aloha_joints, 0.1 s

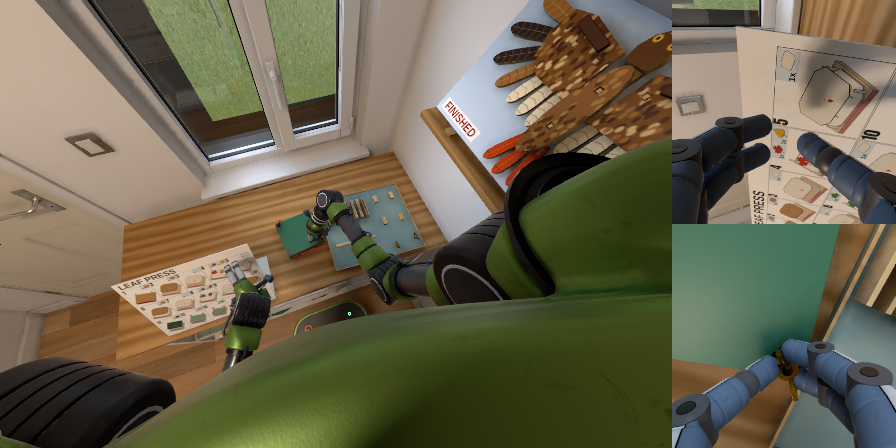R joints -11 6 80 39 -94 79, 459 -74 872, 0 0 -100, 38 -92 0, 4, tips 0 -11 145, 12 7 147, -12 12 146. L joints -29 -39 133 -26 -79 47, 366 228 1050, 87 33 -37, -39 0 -92, 18, tips 0 18 146, 12 -17 146, -12 -17 147. Torso joints 787. Base. Head -20 64. Camera 90 -20 1771, 40 -14 -90, -34 -94 0
[-0.514, -0.688, 2.318, -0.447, -1.384, 0.821, 0.14, 0.000, 0.018, 0.146, 0.012, -0.017, 0.146, -0.012, -0.017, 0.147, -0.198, 0.099, 1.396, 0.683, -1.637, 1.370, 0.03, 0.000, -0.011, 0.145, 0.012, 0.007, 0.147, -0.012, 0.012, 0.146, 0.787, 0.000, 0.000, 0.000, -0.343, 1.125]

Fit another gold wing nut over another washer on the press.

[-0.514, -0.687, 2.318, -0.446, -1.383, 0.820, 0.14, 0.000, 0.017, 0.145, 0.012, -0.017, 0.146, -0.012, -0.017, 0.147, -0.197, 0.101, 1.384, 0.683, -1.629, 1.364, 0.00, 0.000, -0.001, 0.141, 0.012, 0.003, 0.145, -0.012, 0.001, 0.142, 0.787, 0.000, 0.000, 0.000, -0.342, 1.125]
